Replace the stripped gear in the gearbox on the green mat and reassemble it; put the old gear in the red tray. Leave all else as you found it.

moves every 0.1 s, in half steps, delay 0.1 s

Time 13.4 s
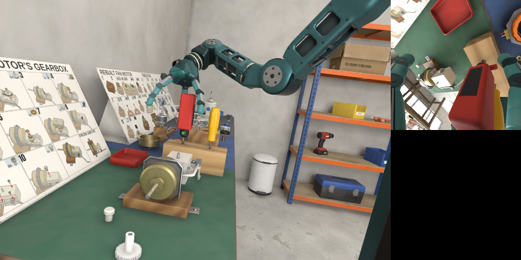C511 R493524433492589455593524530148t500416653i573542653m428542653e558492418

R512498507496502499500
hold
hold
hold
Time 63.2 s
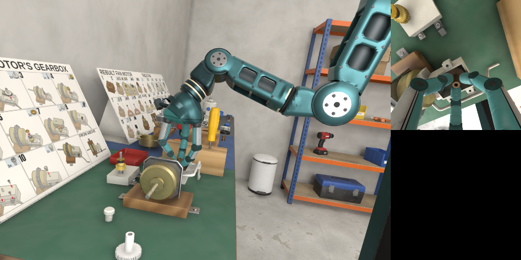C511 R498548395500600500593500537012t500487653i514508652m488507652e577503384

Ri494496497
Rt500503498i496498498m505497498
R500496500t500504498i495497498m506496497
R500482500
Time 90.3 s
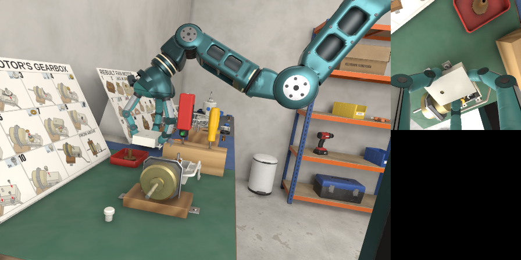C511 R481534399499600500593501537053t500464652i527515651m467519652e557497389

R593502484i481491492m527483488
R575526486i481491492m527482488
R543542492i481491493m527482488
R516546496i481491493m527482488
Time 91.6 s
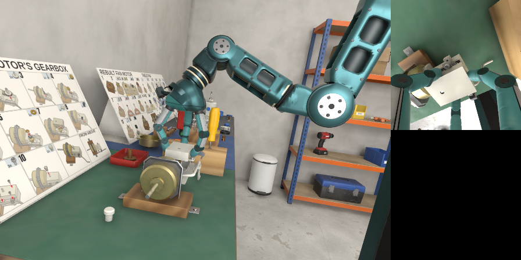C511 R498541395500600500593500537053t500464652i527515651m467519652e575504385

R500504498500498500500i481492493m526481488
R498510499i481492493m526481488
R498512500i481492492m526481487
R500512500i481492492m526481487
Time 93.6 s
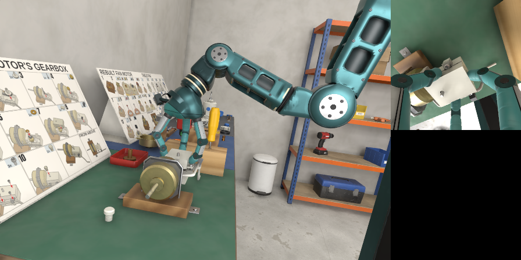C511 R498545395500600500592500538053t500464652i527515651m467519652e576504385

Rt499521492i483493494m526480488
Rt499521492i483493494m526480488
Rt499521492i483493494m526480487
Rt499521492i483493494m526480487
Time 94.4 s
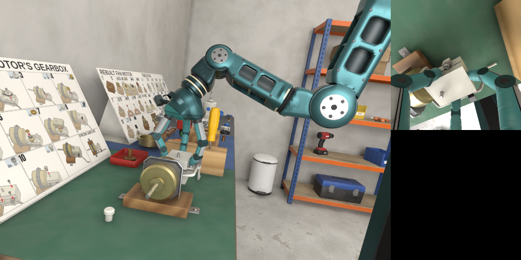C511 R498546395500600500592500538053t500464652i527515651m467519652e576505385

R500504500t499521492i483494494m526480487
R500504500t499521492i483494494m526480487
Rt499521492i483494494m526480487
Ri483494494m525480488
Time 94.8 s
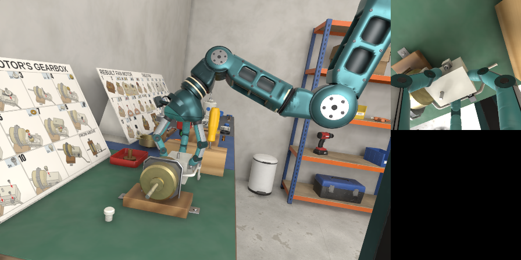C511 R498547395500600500592500538053t500464652i527515651m467519652e576505385

Rt499522492i484494494m526480487
Rt499522492i484494494m526480487
Rt499522492i484494494m525480487
Rt500511497i492497498m513489496
Rt500500499i500500501m500500501
R500500500t500499500i501500500m499500500
Rt500499500i501501500m499501500
Rt500499500i502501499
Rt500498500i502501500m498501500
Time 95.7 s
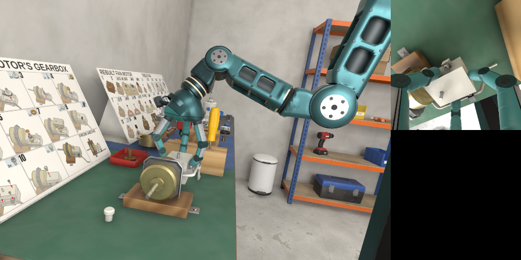C511 R498547395500600500592500538059t500461652i529516651m464521652e576505385

Rt500491500i511506500m493504500
Rt500488500i513508501m489506500
R500494500t500491500m493504500
R500482500i507504501
R506466499500504500500t500500501m497502501
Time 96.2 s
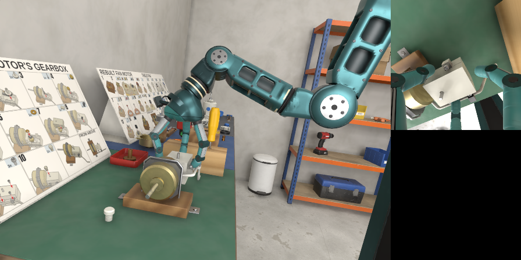C511 R498546395500600500592500538082t500450652i541524652m457525652e576505385

R518454500500510500500m500500501
R533448498500520500500
R545444497500528500500
R547458497500530500500
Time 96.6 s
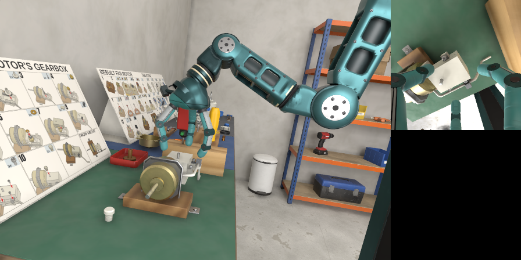C511 R502538395500600500595500532084t500450653i543525653m456526653e578505384

R539486499500526498500
R524506498500516498500
hold
R502504500
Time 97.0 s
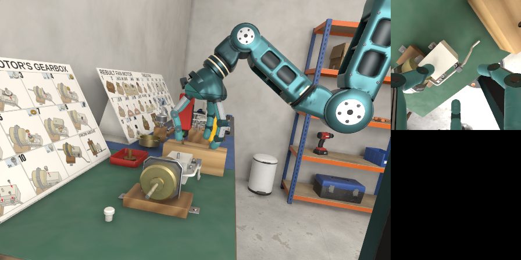C511 R509533395500600500599500514083t500450653i543525653m456525653e584506382

hold
hold
R473496515503498495500t500494500i505503500m496502500
R443492530508494492500t500490500i509505500m492505500
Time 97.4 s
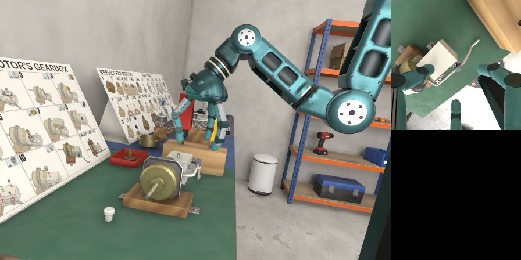C511 R510534395500600500599500514083t500450653i543525653m456525653e584506382

R416490545512490489500
R408492555515488486500
R412492571518486481500
R427492579520484481500
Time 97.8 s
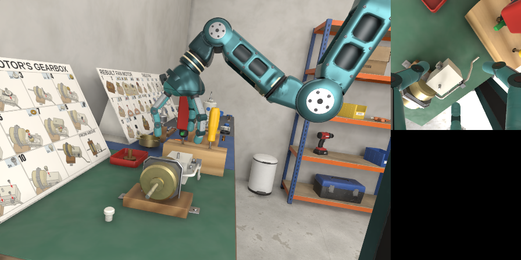C511 R495532403508599507598491520102t500441653i551530653m449530653e566502387

R446496593520482481500
R468502598519484483500
R487508592516488488500
R499510572510492491500
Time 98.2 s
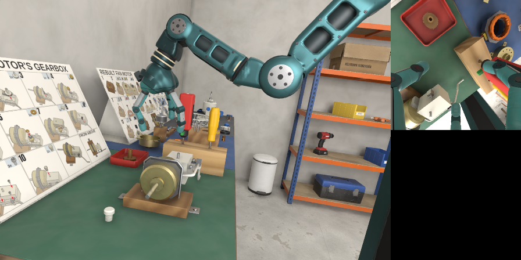C511 R484532422520595522592474528103t500441653i552530653m448530653e549492395

R504506542507494496500
hold
hold
R500500498
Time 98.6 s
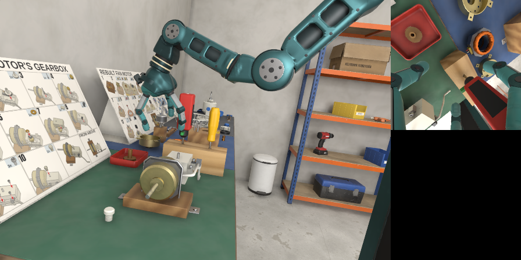C511 R484533432523593528590469531103t500441653i552530653m448530653e546490398

R498502500
R501512512498498500500
R502520524
R505522528
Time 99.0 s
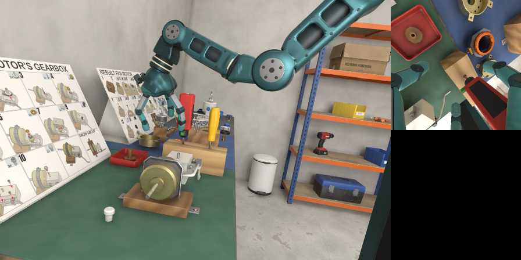C511 R484534433522593528590469531103t500441653i552530653m448530653e547490398

R504518526
R504518524
R503516522
R502510516
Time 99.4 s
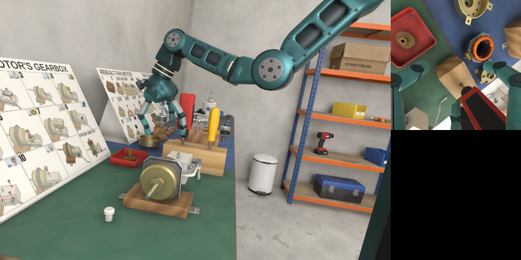C511 R485538438523593528590469532103t500441653i552530653m447530653e547489401

R500504508m502499500
R498492490500498500500
R497484478
R498488482
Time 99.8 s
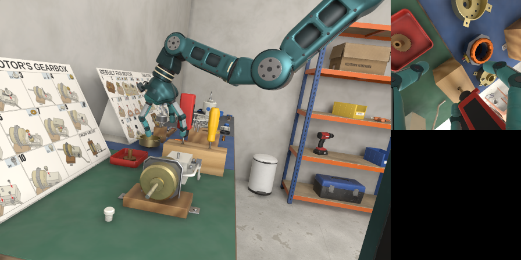C511 R485539439522593528590469532103t500441653i552530653m448530653e547489402

R498496492
R500500498
hold
R500494500t500502500i498499500m502499500
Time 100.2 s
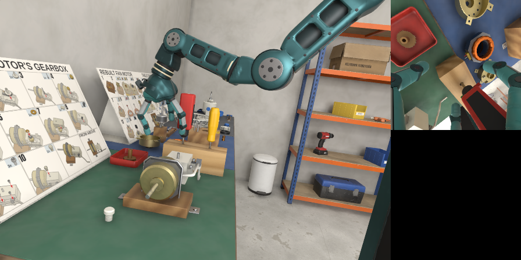C511 R484537437522593528589469532103t500441653i552530653m448530653e547489400

R498470492495500503500t500504500i496498500m504498500
R494438483492500508500m504498500
R500410482486500512500t500503500i496498500m504498500
R511396487480500513500i496498500m504498500
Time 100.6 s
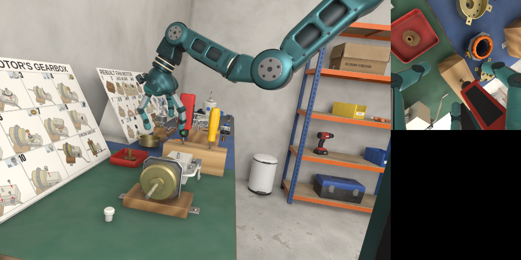C511 R484531435520595525590472533096t500444653i549528653m451528653e547489401

R535396500475500516500
R555408514474500519500t500503500
R565432521475500516500t500504499i494496499m506496499
R561456524480500511500t500501500i499500500m501500500
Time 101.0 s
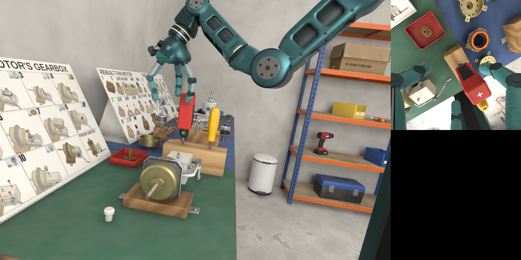C511 R489511434508599511592489537090t500446653i546526653m455526653e549488407

R539480515487500505500t500501500
hold
R500500500
hold
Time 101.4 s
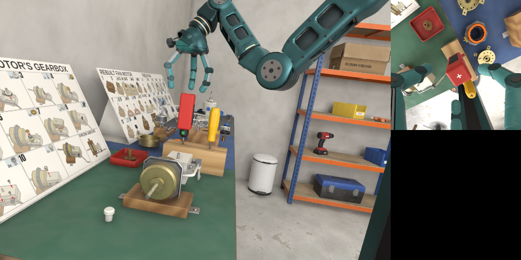C511 R497505437502600501593498538086t500448653i544526653m456526653e553489412

R500504502t500503500i498499500m502499500
R503522503t500505500i496498500m504498500
R503542505499500502500t500505500
R503556503497500503500t500505500i496497500m504497500
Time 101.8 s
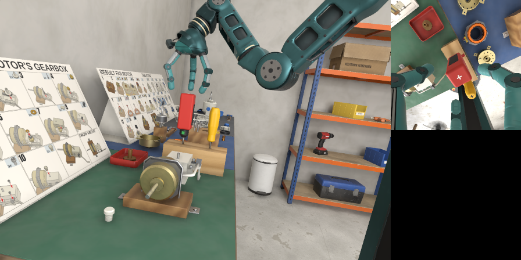C511 R497507437502600501593498538082t500451653i543525653m457525653e553489411

R503562503496500501500t500505500i496497500m504497500
R501562504t500505500i496497500m504497500
R501562504499500502500t500505500i495497500m504497500
R502558501499500502500t500505500i495497500m505497500
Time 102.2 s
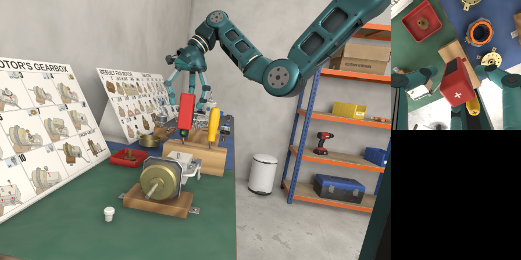C511 R498519438502600499593499538071t500457653i538522653m462522653e558493409

R502554500t500505500i495497500m505497500
R500544500t500505500i495497500m505497500
R500536498t500505500i495497500m505497500
R500524498t500505500i495497500m505497500
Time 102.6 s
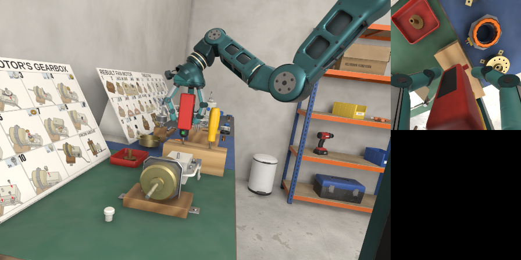C511 R498530438501600498593500538058t500463653i533519653m467519653e562495407

R501514498t500505500i495497500m505497500
Rt500505500i495497500m502499500
Rt500501500i495497500m500500499
Ri495497500
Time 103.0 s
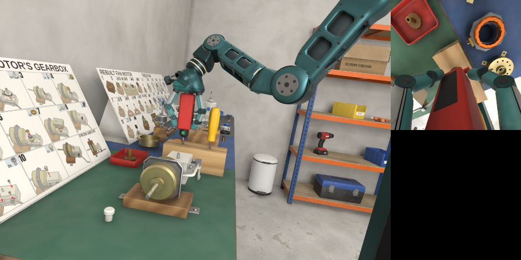C511 R498533438500600498593500538047t500468653i527515653m471516653e563496406

Ri495497500
Rt500508498i493496497m508495498
Rt500519493i481489490m522487491
R500500500t500529487i470483480m534480482
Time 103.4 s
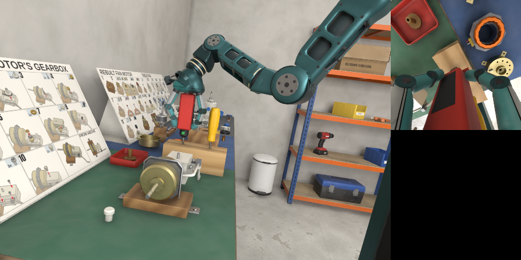C511 R498533438500600498593500538044t500469653i522513653m471517652e563496406

Rt500530485i468482478m535479479
Ri470482479
Ri470483480
Rm534479479
Rm534479479
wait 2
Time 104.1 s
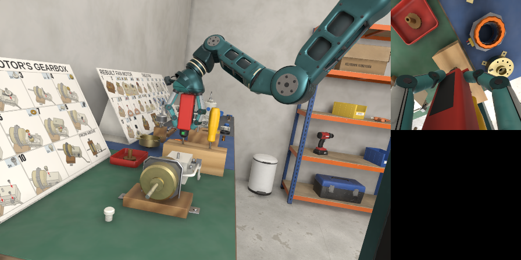C511 R498534438501600498593500538039t500471652i520512651m473516652e563496406

Rm534479479
Rm534479479
R500496500m534478479
Rm534478479
Rm534478479
Rm534478479
Rm534478479
R500496500m533478479
R500488500m533478479e500488500
R500472500m533478479e500472500
R500456500m533477479e500458500
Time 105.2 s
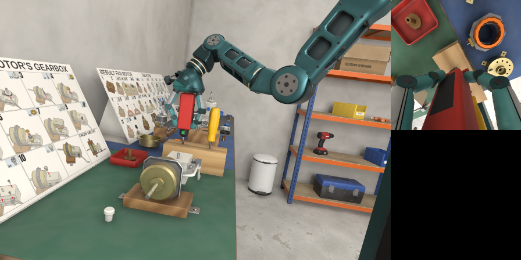C511 R498533438501600498593500538039t500471652i520512651m473516652e562496406

R500442500m533477479e499454502
R500440500m533477479e497454503
R500448500m533477479e499456502
R502456500i471484481m533477479e500456500
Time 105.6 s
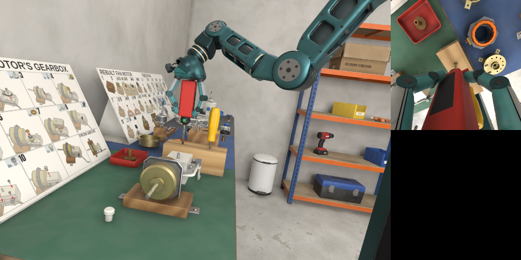C511 R498522438500600498593500538039t500471652i520512651m473516652e562487406

R502464500m533477479e503458497
Rm533477479e503470497
Rm533477479
Rm533476479
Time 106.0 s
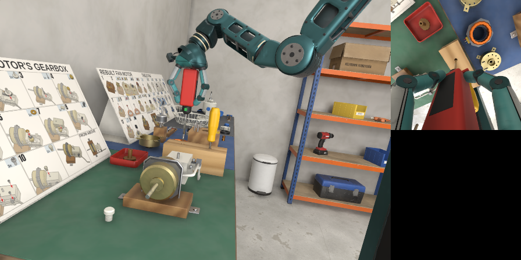C511 R498515438500600498593500538039t500471652i520512651m473516652e562478406

R498496500m533476478
Rm533476478
R499494496m533476478
R496490476500498500500m533476478
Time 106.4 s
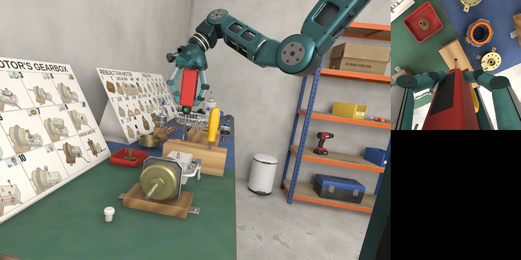C511 R498516438500600498593500538039t500471652i520512651m473516652e562478406

R493482452500496500500t499529485m533476478
R486478425500492500500t499529485m533476478
R482478408500490500500t499529485i472484482m533476478
R482480399498488499500t499529485m533476478
